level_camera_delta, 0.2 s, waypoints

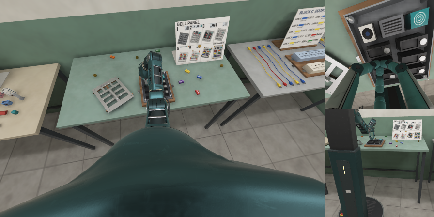R -102 646 544, 0 100 0, 82 0 -57, 0, tips 0 -8 152, 7 4 153, -7 4 152. Base. Head -7 62. Camera 1571, 0 88 47, 100 0 0

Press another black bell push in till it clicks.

R496505524500500500499t500503499i497498499m502499499
